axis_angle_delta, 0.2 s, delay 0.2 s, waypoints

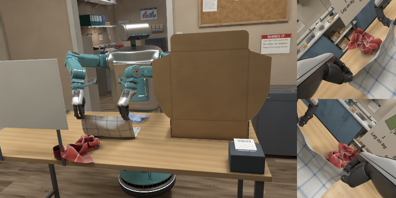R 670 -110 131, -16 0 -99, 97 17 -16, 0, tips 14 40 123, 21 55 124, 4 56 124. L 666 128 131, -17 -1 -99, -98 14 16, 0, tips 15 -41 125, 23 -51 126, 4 -49 125. Base. Camera 1746 559 536, -93 -27 -27, -26 96 -7

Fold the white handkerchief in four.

right position: 0.0 0.1 -1.4; rotation: 0.00 -1.00 0.00 4.2; gripper: 0.0; thumb: 0.2 0.5 -0.2; index: 0.0 -0.5 -0.2; middle: 0.0 -0.1 0.0
left position: 0.2 0.1 -1.2; rotation: -0.03 -1.00 0.00 4.2; thumb: 0.2 -1.4 -0.5; index: -0.2 0.9 -0.4; middle: 0.0 0.4 -0.2
base: -0.1 0.0 0.0
